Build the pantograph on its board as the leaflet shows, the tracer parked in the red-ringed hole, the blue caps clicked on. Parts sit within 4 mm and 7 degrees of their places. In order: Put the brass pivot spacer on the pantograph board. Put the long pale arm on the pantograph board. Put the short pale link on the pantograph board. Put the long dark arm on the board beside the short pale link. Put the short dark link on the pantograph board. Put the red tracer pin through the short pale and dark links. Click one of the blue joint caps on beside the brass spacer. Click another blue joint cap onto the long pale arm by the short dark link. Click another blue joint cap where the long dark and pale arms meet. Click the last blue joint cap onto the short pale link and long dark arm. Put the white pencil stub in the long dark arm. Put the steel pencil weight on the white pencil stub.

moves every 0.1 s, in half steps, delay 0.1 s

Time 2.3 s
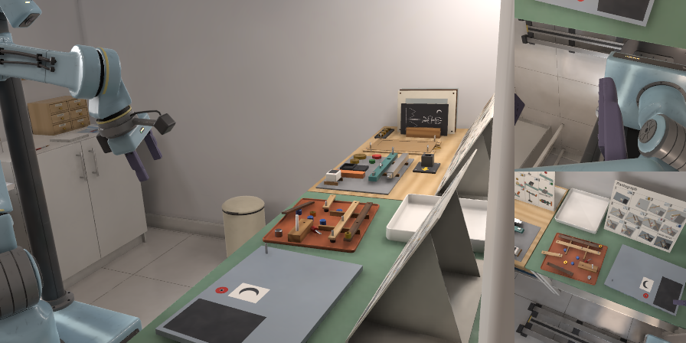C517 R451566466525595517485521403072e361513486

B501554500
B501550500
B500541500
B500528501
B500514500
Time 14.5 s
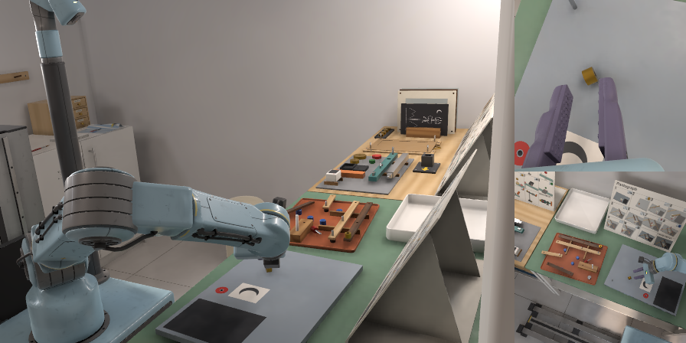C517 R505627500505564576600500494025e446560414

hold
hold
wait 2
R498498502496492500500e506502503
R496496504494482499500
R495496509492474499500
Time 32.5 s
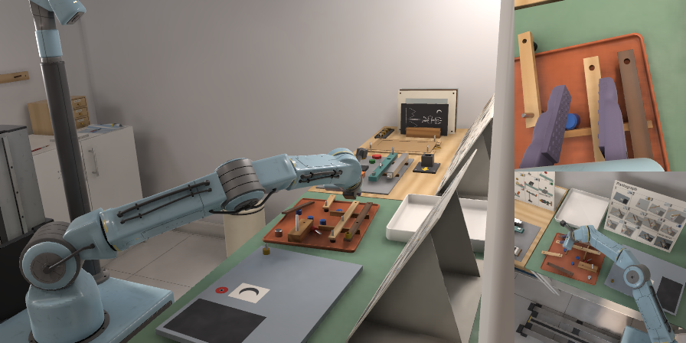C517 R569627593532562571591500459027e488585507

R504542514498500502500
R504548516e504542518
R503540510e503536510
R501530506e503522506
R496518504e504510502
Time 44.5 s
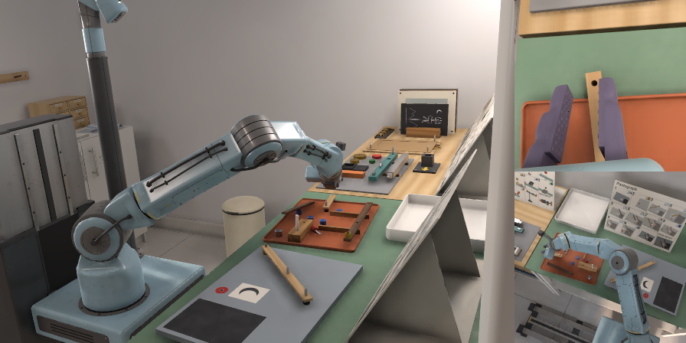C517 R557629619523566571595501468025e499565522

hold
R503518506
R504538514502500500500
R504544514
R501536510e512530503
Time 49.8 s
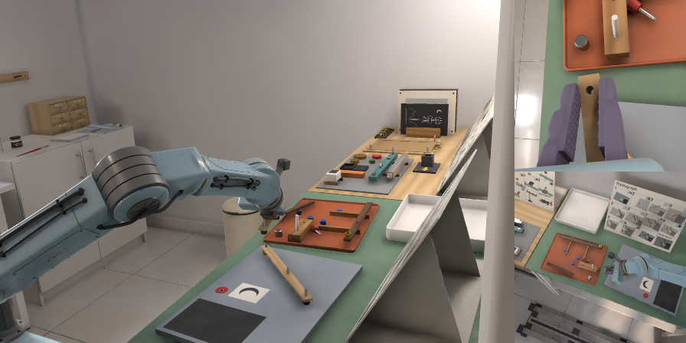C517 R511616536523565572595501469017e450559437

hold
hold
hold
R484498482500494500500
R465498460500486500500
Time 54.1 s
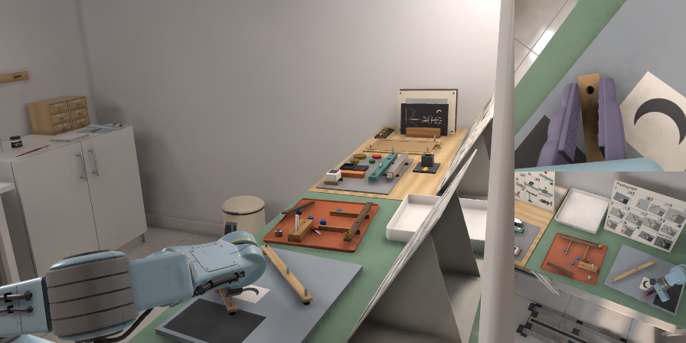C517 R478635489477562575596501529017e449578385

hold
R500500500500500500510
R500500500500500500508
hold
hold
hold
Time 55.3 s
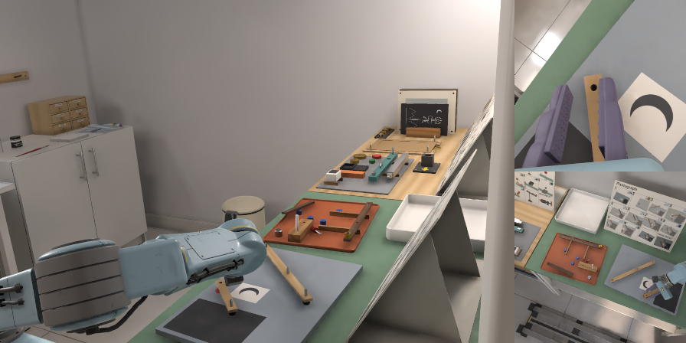C517 R479627488477562575596500529025e447574384

R500466500e492484499
R500482500e496492498
hold
hold
hold
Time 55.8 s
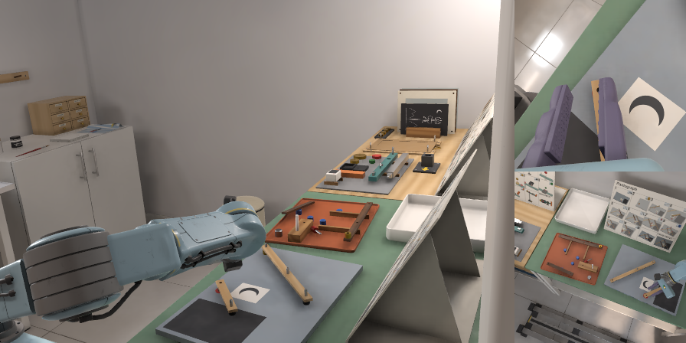C517 R479620487477562575596501529025e445569384

B500501500
B500504500
B501511500
B501519500
B500527500
B500533500
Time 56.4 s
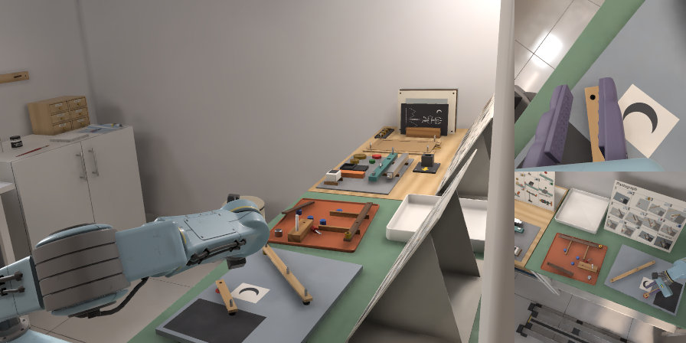C517 R481620491477562575596500528025e447569388

B501540500
B501546501
B500551501
B500556500
B501561500
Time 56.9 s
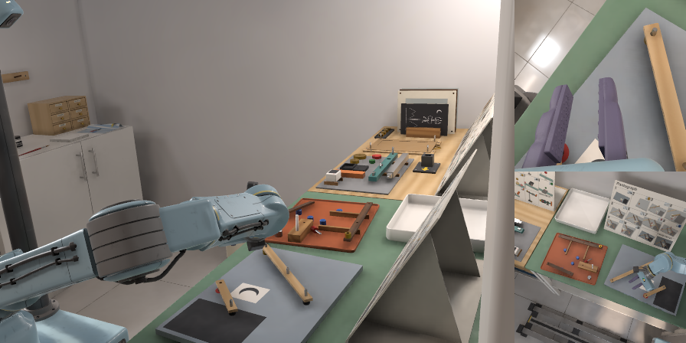C517 R491620512477562575596500529025e458569408

B502564501
B501566501
B500567500
B501569500
B502570501
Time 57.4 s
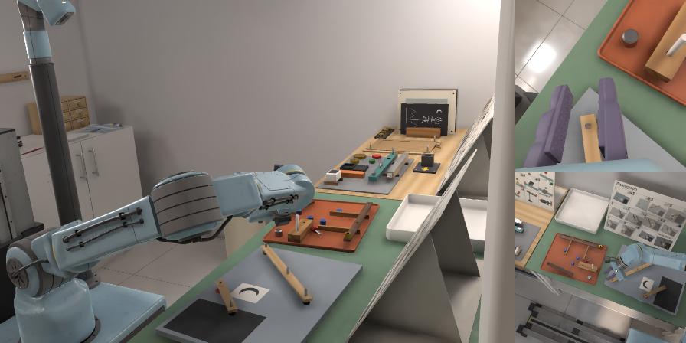C517 R507620543477562575596500529025e474569439

B501569501
B501566500
B502563500
B501561500
B500556501
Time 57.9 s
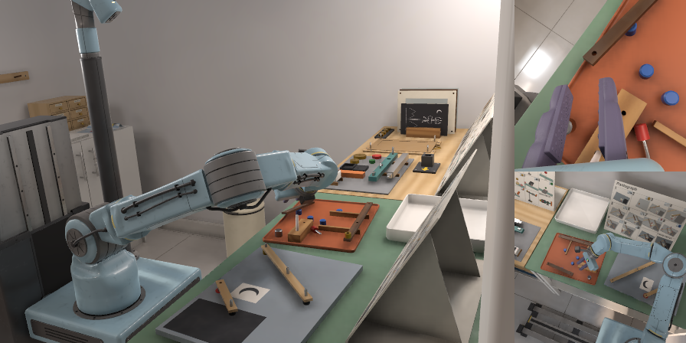C517 R524620575477562575596501529025e491569472

B501551501
B502546500
B501540500
B500533500
B500526500
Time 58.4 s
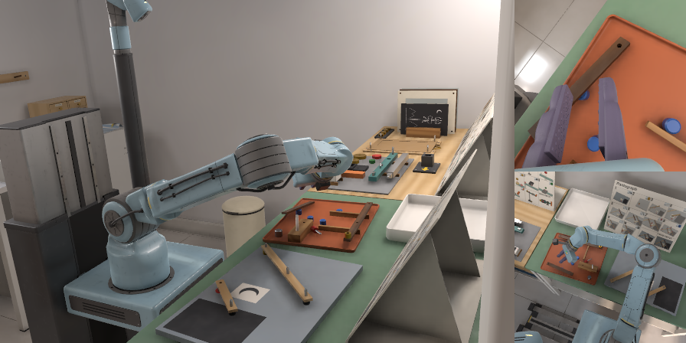C517 R536620600477562575596501529025e503569496

B500518500
B501510500
hold
hold
hold
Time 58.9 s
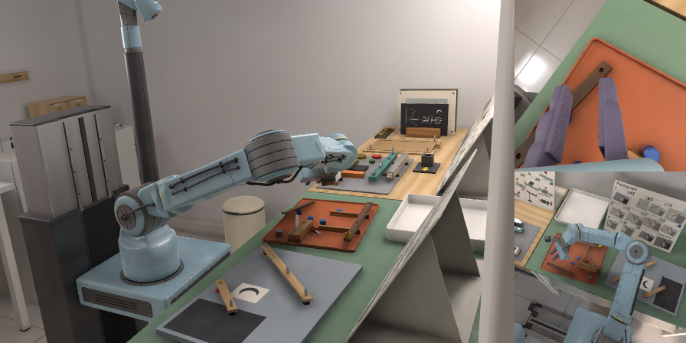C517 R541620607477562575596501529025e508569504

hold
hold
R512498481500508500500
R526498461500518500500
R538500443500526500500
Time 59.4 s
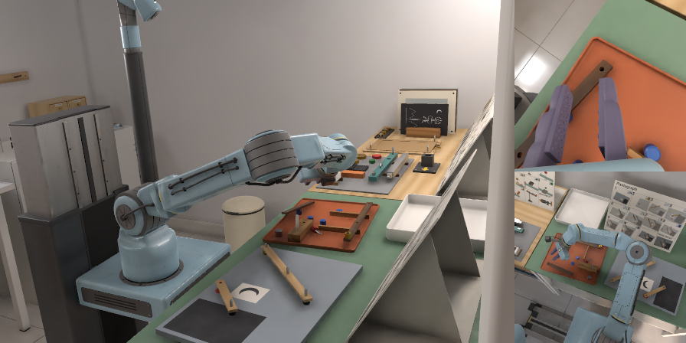C517 R541620606479562575596501527025e507569502

R545504435498532500500
R547508430498534500500e467490459
R545510435500536500500e470494461
R545512435500536500500e470490467
R545514433498536500500e473488473
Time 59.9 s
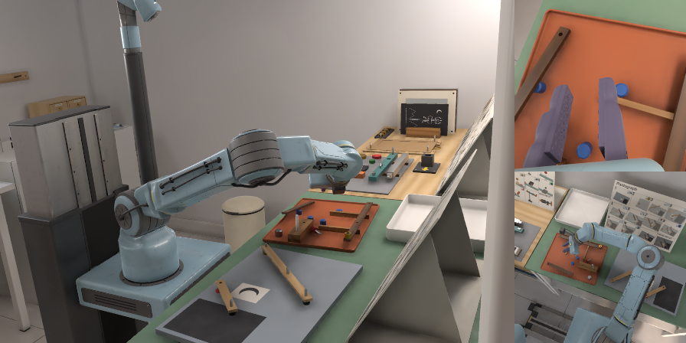C517 R553621589501563578600501498025e499566492

R545518431498536500500
R545520431498536500500
R540520441500528500500
R533520452500522500500
R522516465500514500500
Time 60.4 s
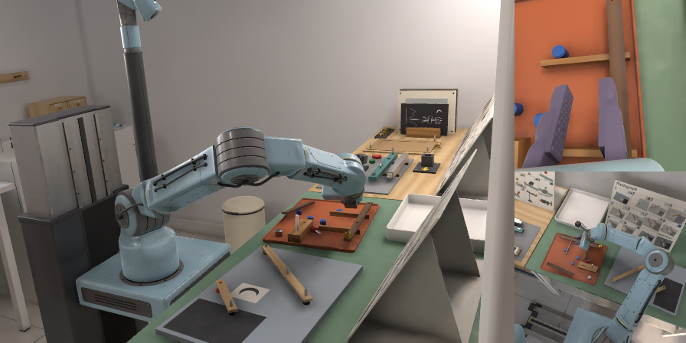C517 R565626571525563573594501467025e493564486

R512508481500508500500
R505506491498504500500
R502502496
R502500500500502500500
hold
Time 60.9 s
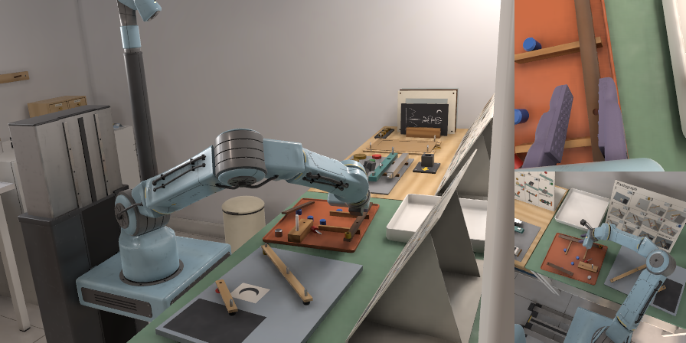C517 R568629566530564570592501460025e492564485

R500500500
hold
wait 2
R499516508
R500534516498498500500
R502540516
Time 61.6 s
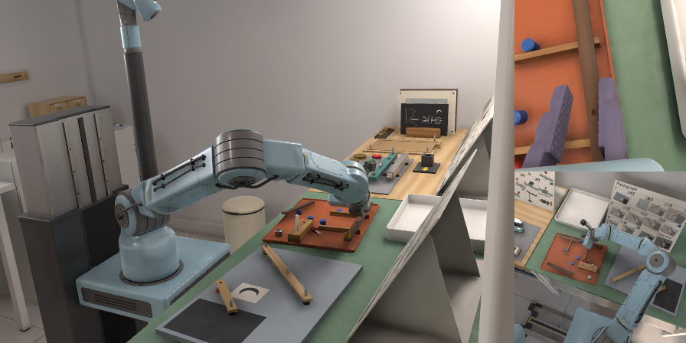C517 R568630566531564570591501459025e492565485

R501534510
R498524504
R496516504
R498508502
hold
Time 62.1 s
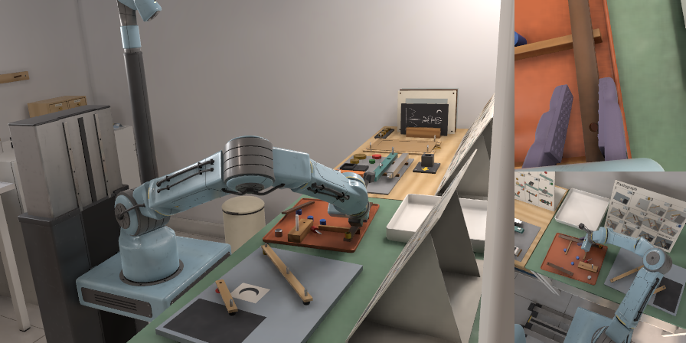C517 R568638569530564570592501460025e496568487

R500500500500500500485
hold
hold
hold
hold
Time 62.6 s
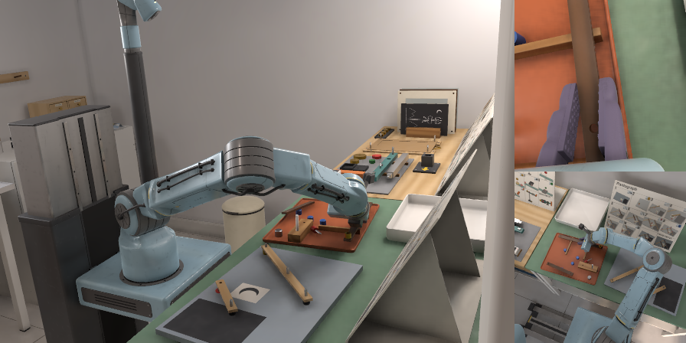C517 R568638569530564570592501460017e496568487

hold
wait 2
R500476500
R495452494e482474498
R477446472500506500500e458460483
R458452448500514500500e434450467
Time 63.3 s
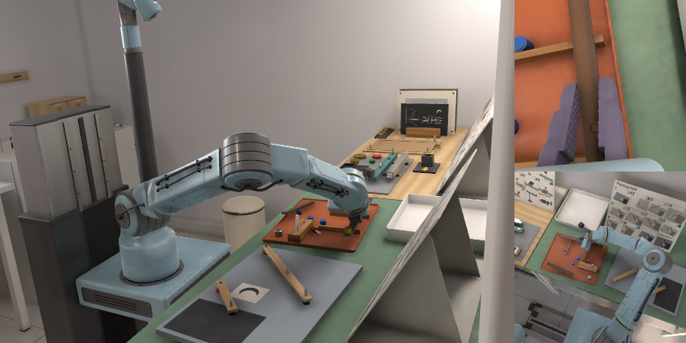C517 R568633569530565570592501460017e494565487

R444462432500518500500
R437474422500520500500
R435482419500522498500
R435486419500524498500
R435490419500526500500
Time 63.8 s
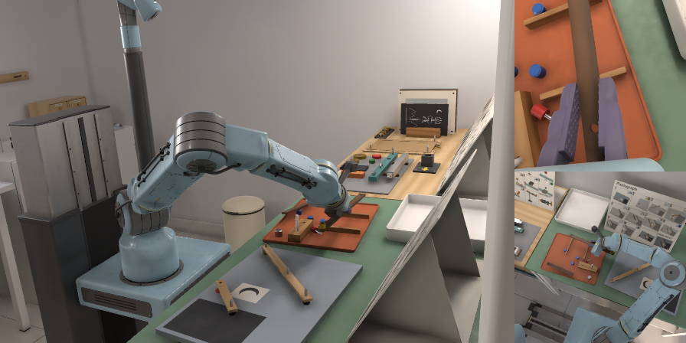C517 R553624550542564564583500445017e472552477

R434492417500526500500
R434494417500526500500
R434494417500528500500
R434496417498528500500
R434496415498526500500
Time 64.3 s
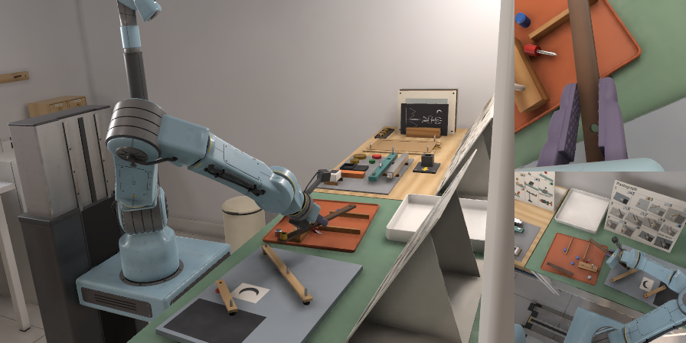C517 R535621528557564551567500425017e444544470

R436496414500526500500
R436496414500526498500
R434498415500528498500
R436500414500528500500
R434504415498526500500
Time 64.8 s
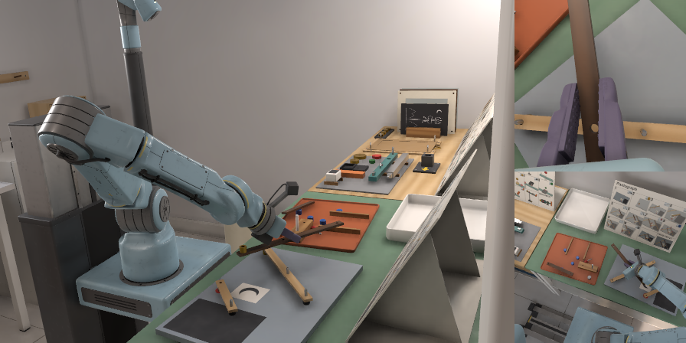C517 R517620504569563535546499411017e416541470

R432506415498524500500e409512514
R431508417500524500500
R433510421500524500500
R440510430500520500500
R449510443500516500500
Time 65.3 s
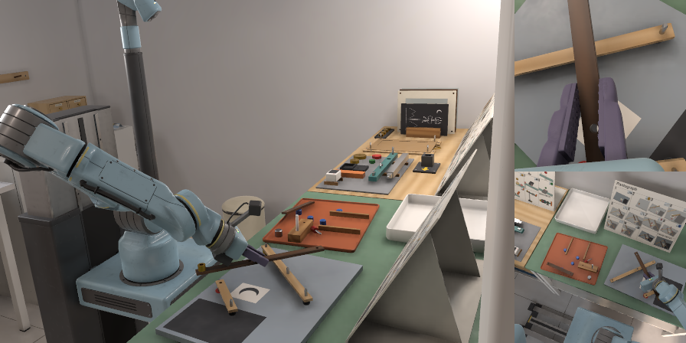C517 R498622482575564517524498403017e392544474

R466508462500510500500
R481506478500506500500
R491504487
R495502494498502500500
R498500498
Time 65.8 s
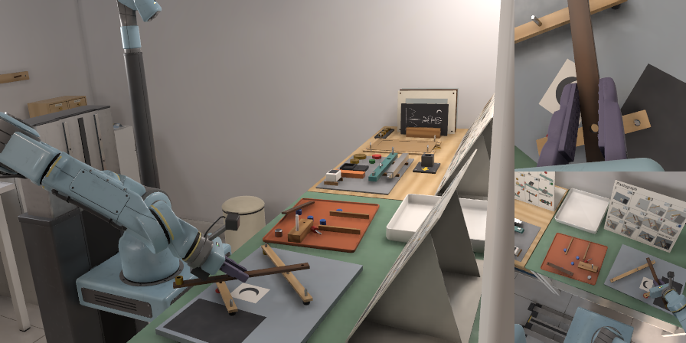C517 R490624472577563511515498401017e383547477

hold
hold
R502506482504500500500
R504512465506500497500
R506516459
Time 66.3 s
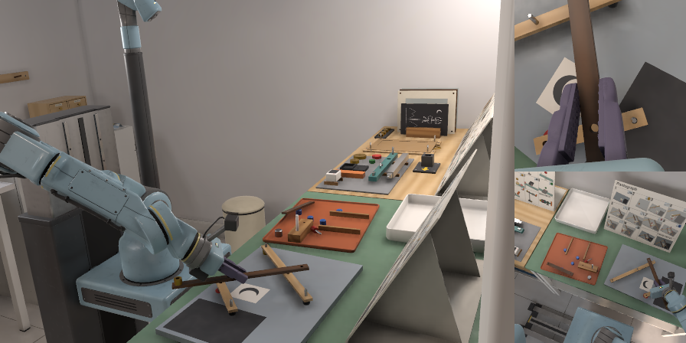C517 R490624471577563510515498401017e383548476

R504518465504500498500
R502516480
R499514492
R500508500
R500504500
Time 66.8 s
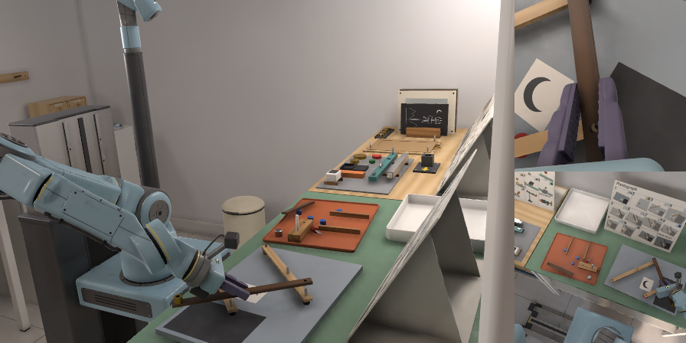C517 R491628463578562512515501401017e382555470

R500502502
hold
R500500500
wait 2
R500502500
R500506500
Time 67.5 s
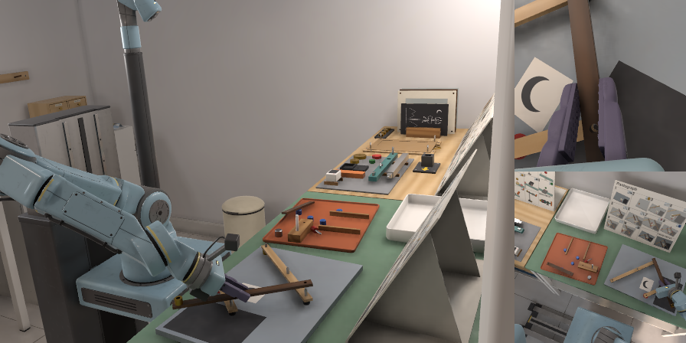C517 R491629464578562512515501401017e382556470

R500508500
R500508500
R500506500
R502504498
R500502498
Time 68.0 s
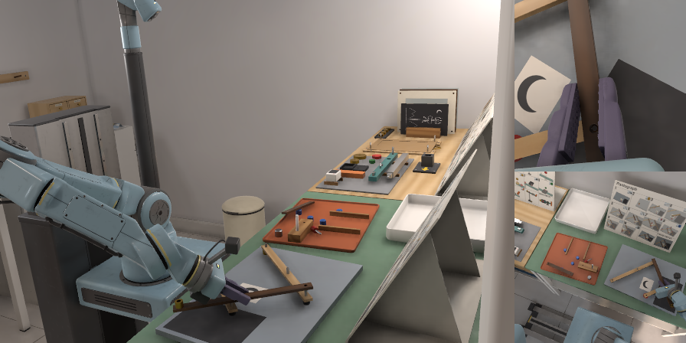C517 R491631464578562512515501401017e382557469

R498502500
R498502502
R500504502498500500500
R500506500
R500508500500500502500
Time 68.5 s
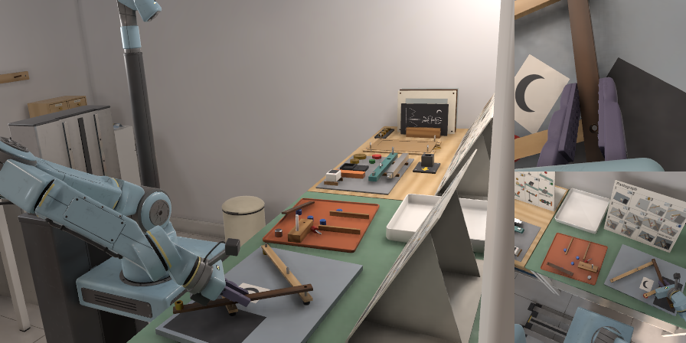C517 R491632464578562512515501401017e383557469

R500508498500500504500
R500508500498500504500
R500506500
hold
hold
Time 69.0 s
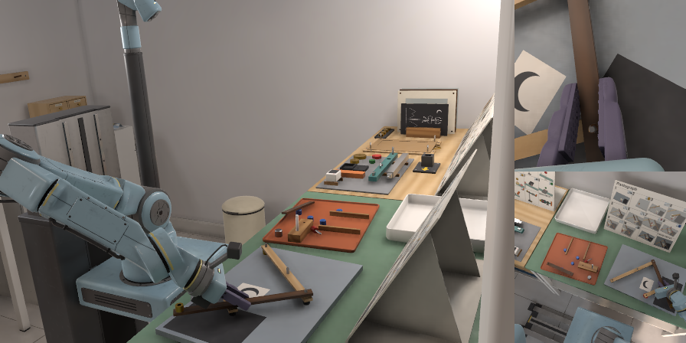C517 R491634464576564512515500401017e384556469

R500500500500500500510
R500500500500500500508
hold
hold
hold
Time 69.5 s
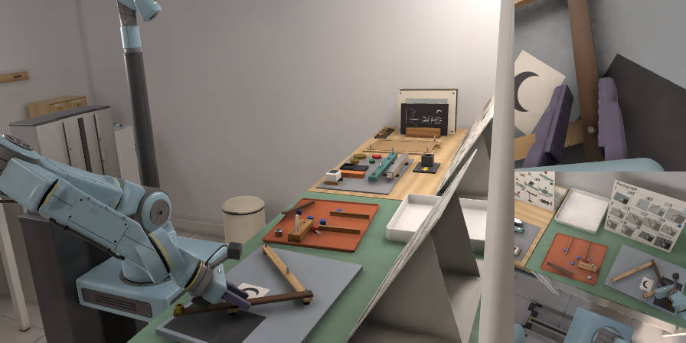C517 R491634463576564512515500401025e385556469

hold
R494476497
R492452501e481476526
R506446534500494502500e497466527
R526454568500488504500
R538462588500486504500
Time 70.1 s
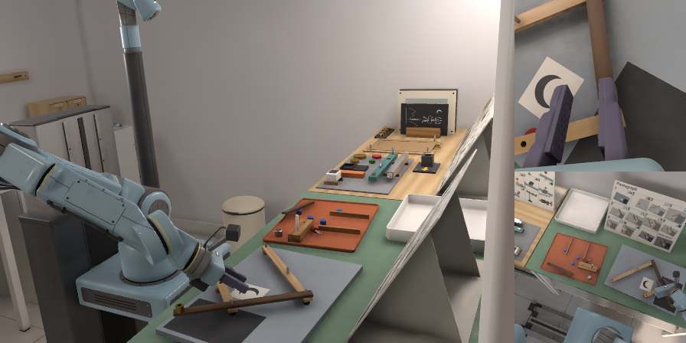C517 R491624468575564514518501402025e383551473

R543472596498484502500
R547482597498482502500
R549486599498482504500
R551490595500482504500
R553494597498480502500
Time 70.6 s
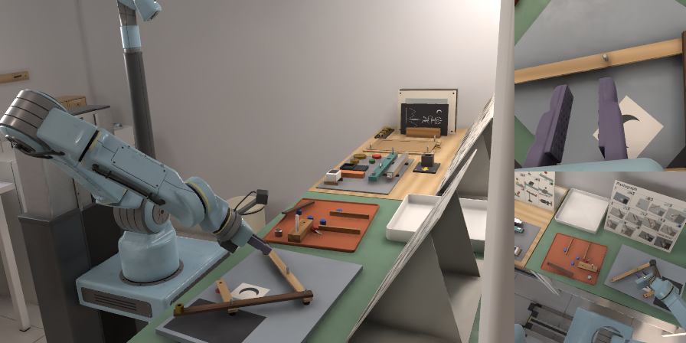C517 R503618494570567524532500405025e398538477

R555498597498480502500
R553498597498480504500
R549500597498480504500
R543500600498482504500
R535500603498482502500
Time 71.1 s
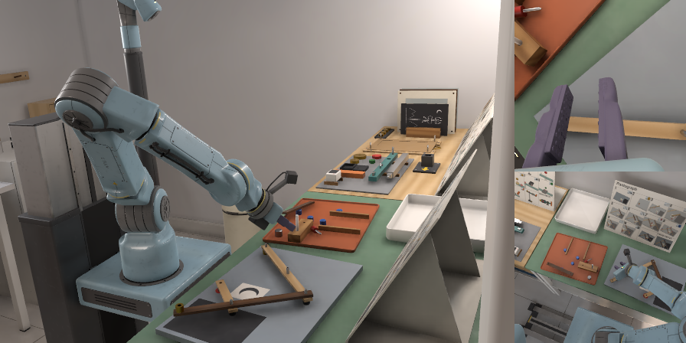C517 R518618521562570535549500413025e424531481

R530500605498480502500
R522502608498480502500
R518502609498480504500
R512502607498482504500
R508504608498482502500
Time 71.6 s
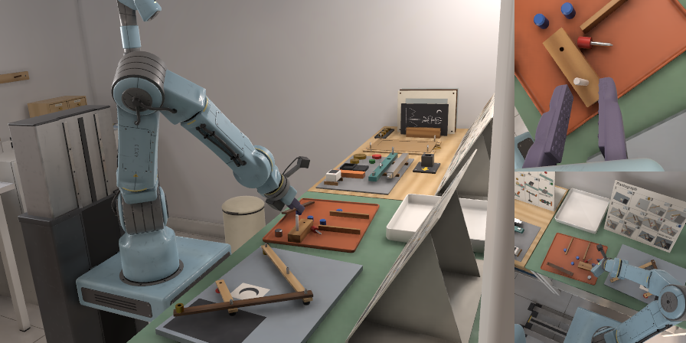C517 R525618550552573545564501423025e446526493

R506506610498482502500
R510510608498482502500
R513512603498482502500
R515514599498484502500
R517516599498486502500
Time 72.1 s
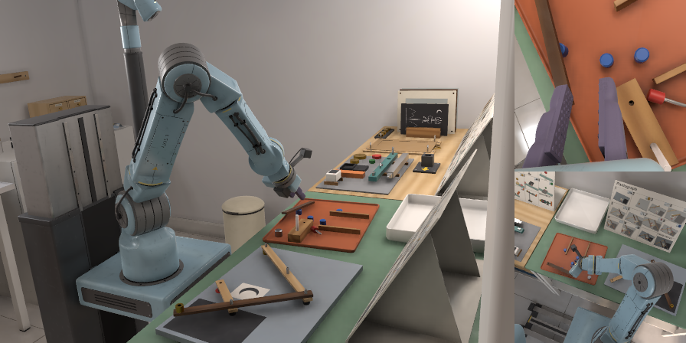C517 R527621579543575551576501435025e465524510

R521520600498484502500
R522522590498486502500
R520520576498490502500
R514514557498492500500
R510510533
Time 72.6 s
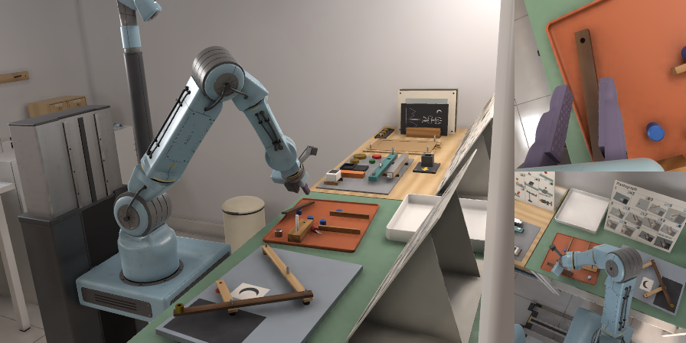C517 R533626603535577554583501444025e481527529

R506506515500498500500
R503502508
R500500504500498500500
hold
hold
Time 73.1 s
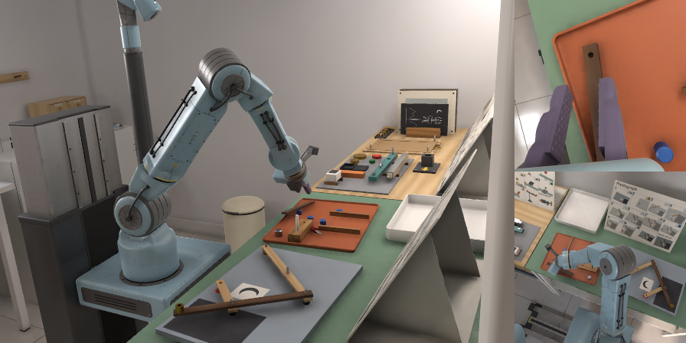C517 R534627606534577554584501446025e484528533

hold
R503522506
R505542511
R506548513
R503542510500502498500
R501530508
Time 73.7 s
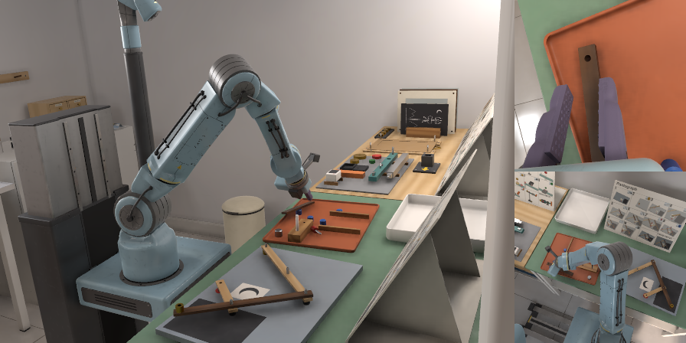C517 R535635608534577554584501446025e490533535

R498520504
hold
R500502500
hold
R500500500500500500485
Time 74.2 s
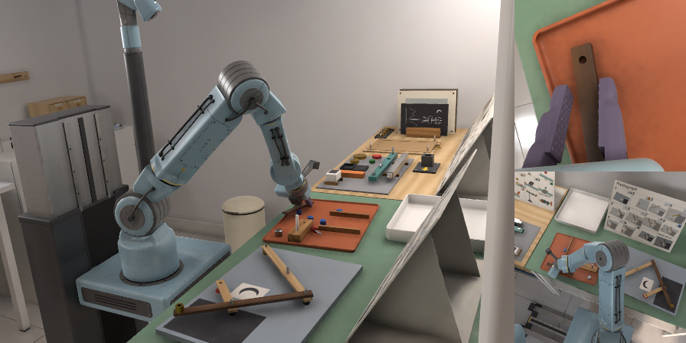C517 R535639609535577554584500446025e494536536

hold
hold
hold
hold
hold
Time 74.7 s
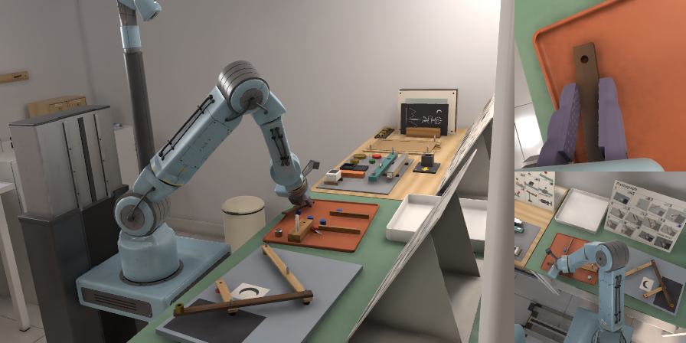C517 R535639609535577554584500446017e494536536

hold
hold
R500484500
R500464500
R500444500
R500436500
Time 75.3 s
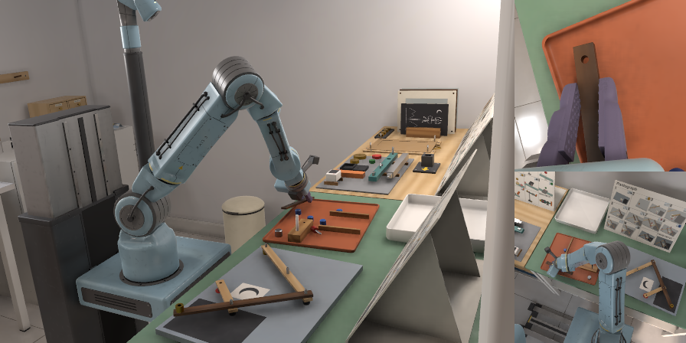C517 R535634609535577554584500446017e491534536

R500434500
R500440500
R500454500
R500468500
R500484500
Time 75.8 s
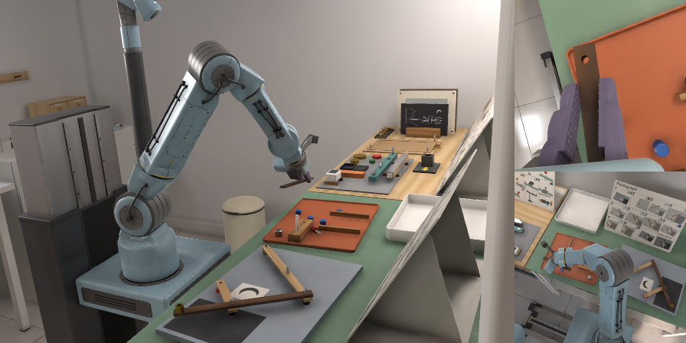C517 R535619609535577554584500445017e478524537

hold
hold
B500499500
B499495500
B499487500
B500477500
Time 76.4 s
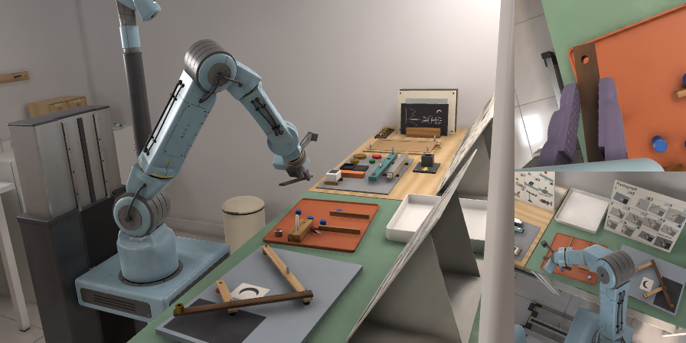C517 R534618608535577554584500445017e476523536

B500468500
B499461500
B499453500
B499447500
R500500500 B499441500
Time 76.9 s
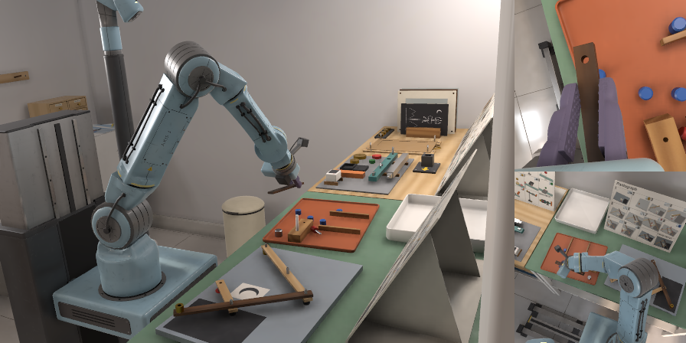C517 R525618590535577554584500445017e468523520

B499438500
B498434500
B498433500
B499434501
B499435501
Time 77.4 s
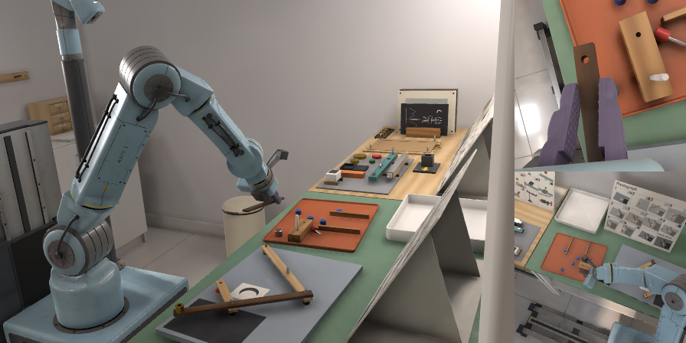C517 R509617559535577554584500445017e452523490

B499437500
B499441500
B499447500
B499453500
B499459500
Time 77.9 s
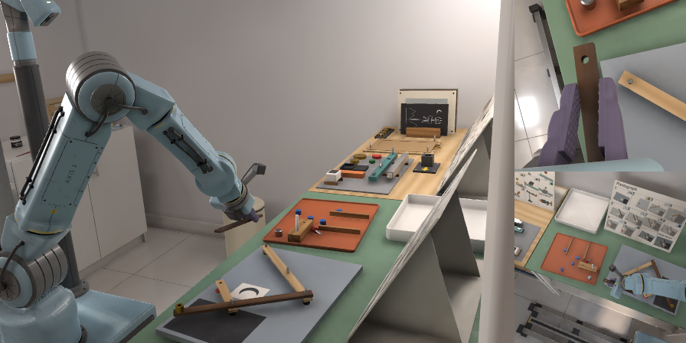C517 R494618531535577554584500446017e437523460

B499468500
B499477500
B500486500
hold
hold
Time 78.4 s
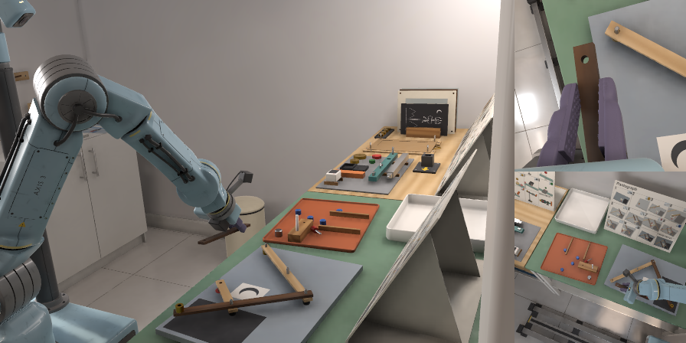C517 R488617518535577554584500446017e430523446

hold
hold
hold
R502500500500502500500
R507500493502508500500
R513500487502516498500
